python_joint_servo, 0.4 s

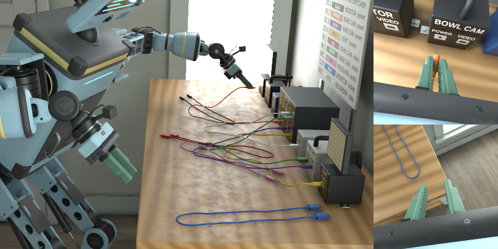R joints 127 96 -87 130 -104 56 28, 483 -413 153, 69 14 -71, 19 -98 0, 30. L joints 124 101 -98 80 -90 39 1, 455 774 75, 66 26 -71, 36 -93 0, 11. Torso joints 348. Base. Camera 1004 -1454 679, -33 89 -33, 93 36 4
right.servo_j([2.215, 1.677, -1.518, 2.260, -1.814, 0.977, 0.483])
right.gripper.move(0.030)
left.servo_j([2.160, 1.755, -1.717, 1.393, -1.568, 0.681, 0.017])
left.gripper.move(0.011)
torso.move(0.348)
base.move(0.000, 0.000, 0.000)

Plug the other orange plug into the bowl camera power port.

right.servo_j([2.216, 1.678, -1.518, 2.261, -1.814, 0.978, 0.482])
left.servo_j([2.126, 1.653, -1.771, 1.257, -1.468, 0.603, -0.050])
left.gripper.move(0.000)
